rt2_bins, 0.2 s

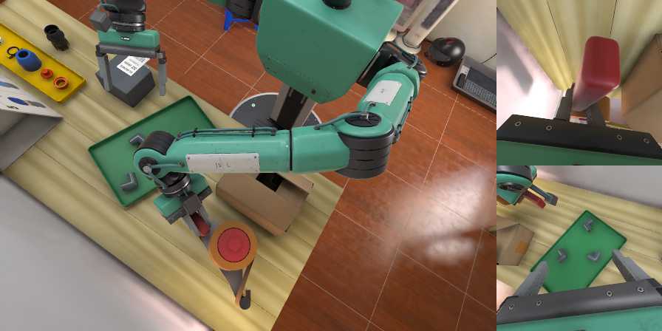R 528 -262 228, 49 29 -82, 51 -86 -1, 110. L 688 35 120, 24 62 -75, -96 25 -9, 22. Base. Camera 751 117 767, -37 -11 -92, -54 83 12

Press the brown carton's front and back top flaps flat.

0 128 128 128 128 128 128 1 129 125 142 110 117 146 255 128 128 128
